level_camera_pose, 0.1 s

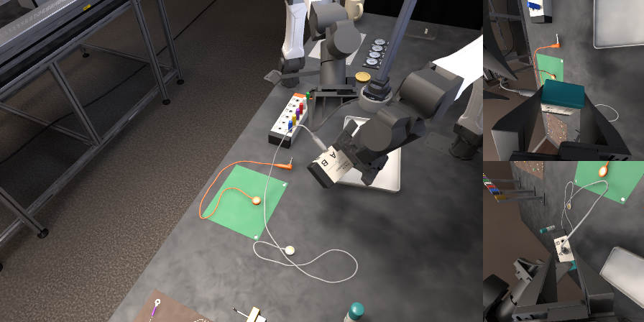R 121 560 569, -6 67 -74, -5 74 67, 34. L 196 606 524, -55 81 22, 62 57 -54, 65. Camera 792, -6 76 65, 100 8 0
R530640392494567426495574567034 L549651381445581522562557446065

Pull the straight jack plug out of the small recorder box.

R532644389493567426494573568034 L549651381445581522562557446055
